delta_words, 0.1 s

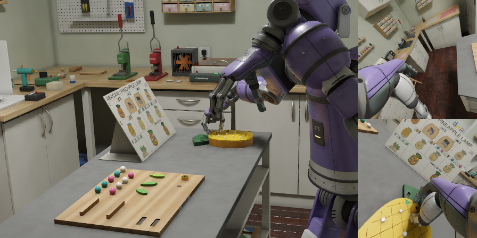R 125 656 2219, 0 100 0, -98 0 18, 30, tips 15 25 124, 24 69 125, 6 69 125, -10 40 66. L 117 288 1125, 0 100 0, 93 0 37, 96, tips 15 12 123, 21 -106 124, 4 -106 125, -13 -107 122. Base. Camera 1569, -1 26 97, 100 4 0

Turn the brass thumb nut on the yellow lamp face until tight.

R left 1 near 1 ccw 8 open 1t500501500i500500500m500500499r500500500 L right 0 B500500500
